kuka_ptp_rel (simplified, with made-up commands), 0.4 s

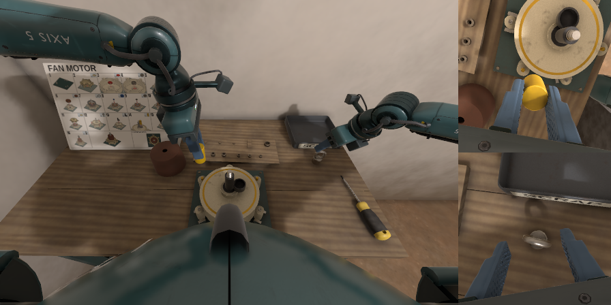R joints 100 70 -113 110 -102 54 24, 490 -318 91, 38 13 -91, 34 -94 1, 56. L joints 118 33 -108 116 -67 71 -11, 371 70 205, -1 -14 -99, -100 -4 2, 25. Torso joints 385. Base. Head 0 49. Camera 108 0 491, 66 0 -75, 0 -100 0

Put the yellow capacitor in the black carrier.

R: PTP_REL {A1 0.00, A2 -0.08, A3 0.00, A4 -0.01, A5 -0.03, A6 0.03, A7 0.08}
L: PTP_REL {A1 1.03, A2 -15.20, A3 3.65, A4 -4.90, A5 2.91, A6 -2.14, A7 7.39}
L: GRIP(0.0)
